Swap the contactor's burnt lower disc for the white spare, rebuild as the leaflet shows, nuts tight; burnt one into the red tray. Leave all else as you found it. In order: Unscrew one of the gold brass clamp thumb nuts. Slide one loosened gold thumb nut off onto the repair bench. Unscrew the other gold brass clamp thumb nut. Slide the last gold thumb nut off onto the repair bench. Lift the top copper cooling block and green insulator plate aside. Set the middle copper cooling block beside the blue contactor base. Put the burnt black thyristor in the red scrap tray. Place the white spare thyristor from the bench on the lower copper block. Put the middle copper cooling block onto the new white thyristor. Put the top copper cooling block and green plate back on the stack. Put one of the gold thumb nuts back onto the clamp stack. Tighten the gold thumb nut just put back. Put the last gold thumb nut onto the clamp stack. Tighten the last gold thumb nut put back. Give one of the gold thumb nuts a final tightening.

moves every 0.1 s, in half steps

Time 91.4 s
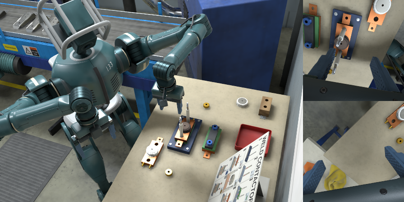C544 R430703410500600499579501561110e358661398 L494720463505599509408501539064e528666524

L551534531500500500500e517528546
L542560525e517536536
L532586519e516542522
L522598512e512542508
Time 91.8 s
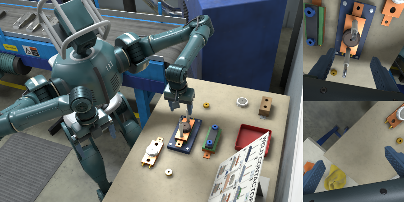C544 R431703410500600499579501561110e358660398 L504732469505599509408501539064e532674533

L514598506e510538500
L506586504500500500500
L502570502
L500552500
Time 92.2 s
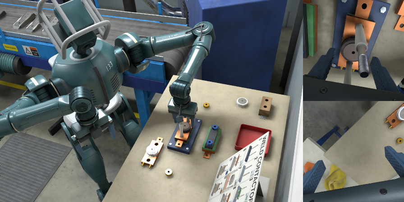C544 R431703410500600499579501561110e358660398 L506751470505599510408500539064e534681532

L500536500
L500522500
hold
hold
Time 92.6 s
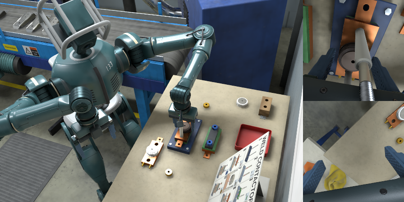C544 R430703410500600499579501561110e358660398 L506756470505599510408501539064e534684531

hold
L500498500500500500460
L500500500500500500460
L500500500500500500460
L500500500500500500460
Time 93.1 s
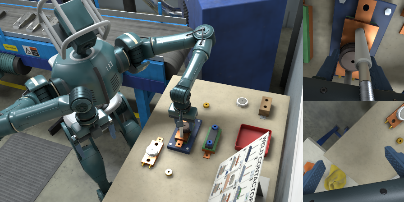C544 R430703410500600499579501561110e358660398 L506756470505599510408501539047e534684531

L500500500500500500460
L500500500500500500490
L500496500500500500490
L500490500500500500490
L500476500
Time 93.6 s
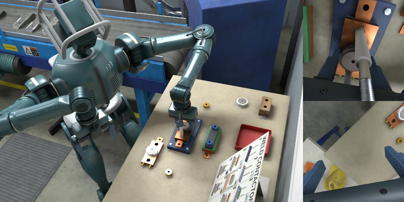C544 R431703410500600499579501561110e358660398 L506756470505599510408501539047e534683531

L500460500
L500444500
L500430500
L500424500e492466508
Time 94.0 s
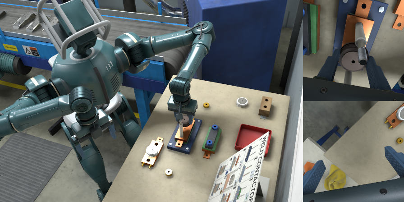C544 R431703410500600499579501561110e358660398 L506744470505599509408501539047e533679533

L500424498e490464504
L498430498
L498440500
L500456500
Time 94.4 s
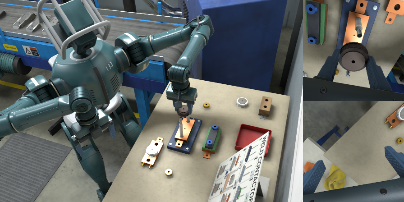C544 R430703410500600499579501561110e358660398 L506729470505599509408501539047e532673535

L500472500
L500486500
L500494500
hold
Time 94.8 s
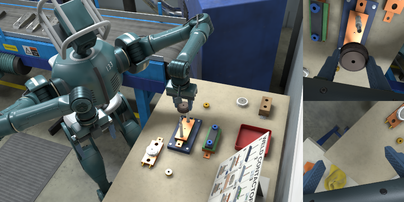C544 R431703410500600499579501561110e358660398 L506725470505599510408501539047e531672535

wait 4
L502500500
hold
hold
hold
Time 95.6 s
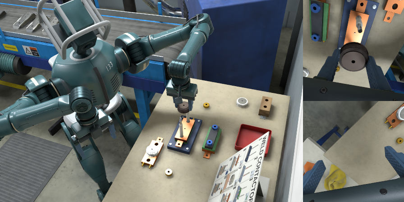C544 R431703410500600499579501561110e358660398 L506725470505599510408501539047e531672535

L510500498
L524502494502502500500
L546506491
L566510485500500500500
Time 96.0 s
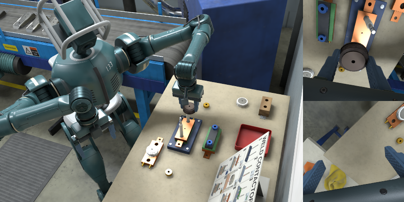C544 R430703410500600499579501561110e358660398 L513726468505599510408500540047e532673535

L584514481
L596516480e502508496
L600518480
L600518478
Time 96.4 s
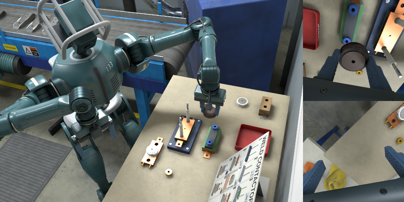C544 R430703410500600499579501561110e358660398 L534730464504599511408500539047e532676534

L600522478
L600524478
L598526478
L598528478
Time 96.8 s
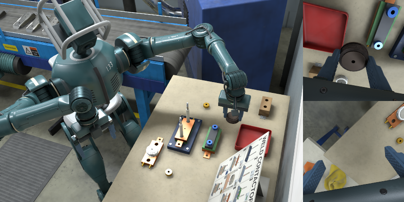C544 R431703410500600499579501561110e358660398 L557736459504599511408500539047e533680527

L594534478
L586538481
L566540485
L542540489
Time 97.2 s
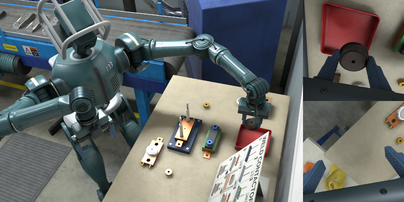C544 R431703410500600499579501561110e358660398 L573745456504599511408500539047e532685516

L520534492
L506524496
L500512498
hold
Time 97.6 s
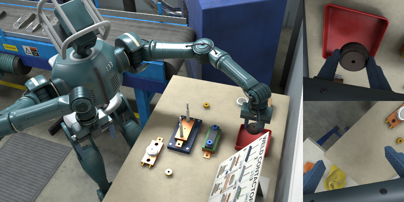C544 R431703410500600499579501561110e358660398 L575749455505599510408500540047e531689513

hold
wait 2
L498508498
L496522496
L496542496
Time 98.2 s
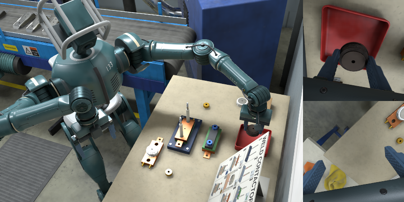C544 R431703410500600499579501561110e358660398 L574753455505599510408500539047e532690513

L498556498
L500558500
L500548500
L500534500
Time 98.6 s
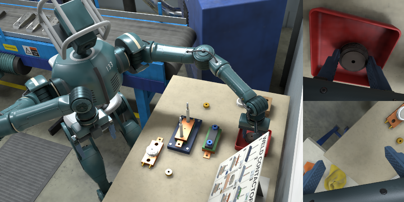C544 R431703410500600499579501561110e358660398 L574765455504599510408500539047e531695511

L500522500
L500510500
hold
hold
L500500500500498500513
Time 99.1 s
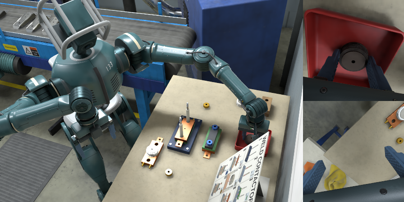C544 R430703410500600499579501561110e358660398 L574767455505599510408500540047e531697511

hold
L500500500500500500500
hold
L500496500
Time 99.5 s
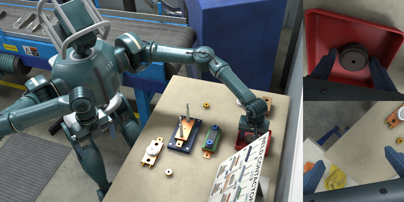C544 R430703410500600499579501561110e358660398 L574767454505599510408500539060e531697511

L500486502
L500472502
L500458500e500472504
L500454508
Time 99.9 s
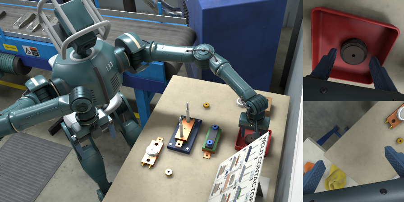C544 R431703410500600499579501561110e358660398 L574761455505599510408501539060e532693512

L500458522
L501468544500500500504
L503472568
L503480586
